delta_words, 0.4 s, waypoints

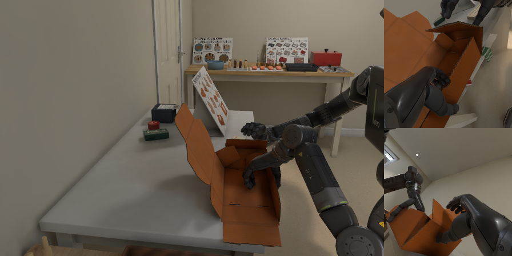R 215 439 1012, -50 24 -83, -12 -97 -21, 74, tips 15 0 126, 21 88 126, 4 90 125, -12 86 121, -28 88 110. L 220 513 845, 1 100 -1, 79 -1 -61, 60, tips 16 -6 124, 20 -80 125, 4 -81 125, -13 -77 121, -28 -79 109. Base. Camera 1330, 0 35 94, 100 1 0

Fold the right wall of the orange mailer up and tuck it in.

R left 6 down 5 near 10 tipaway 7 ccw 7 tipright 4 close 8t500505500i500498500m500498500r500497500l500497500 L right 2 down 11 near 1 tipnear 1 tipright 2 close 2t500497500i501500501m500499500r500500500l500500500 B500500500
